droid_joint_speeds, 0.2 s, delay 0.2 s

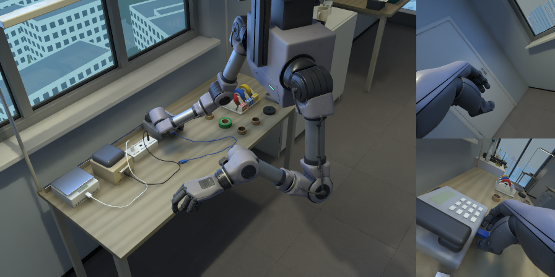R joints 8 17 56 -13 -96 156, 303 -537 46, 4 -24 -97, -92 -39 7, 30, tips 15 24 125, 22 69 125, 5 69 125, -11 41 65, -27 38 59. L joints -4 17 135 6 -62 14, 495 311 407, 51 -1 -86, -86 -1 -51, 29, tips 15 -25 124, 22 -69 125, 5 -69 125, -11 -40 66, -27 -38 59. Torso joints 596. Base. Camera 693 1142 1339, -25 -74 -62, -93 36 -4

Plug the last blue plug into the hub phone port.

[-0.16, 0.01, 0.42, 0.02, -0.25, -0.04, 0.69, 0.000, 0.000, 0.000, 0.000, 0.000, 0.000, 0.000, 0.000, 0.000, 0.001, 0.000, 0.006, 0.000, 0.000, 0.000, 0.00, 0.00, 0.00, 0.00, 0.00, 0.00, 0.70, 0.000, 0.000, 0.000, 0.000, 0.000, 0.000, 0.000, 0.000, 0.000, 0.000, 0.000, 0.000, 0.000, 0.000, 0.000, 0.000, 0.000, 0.000, 0.00]
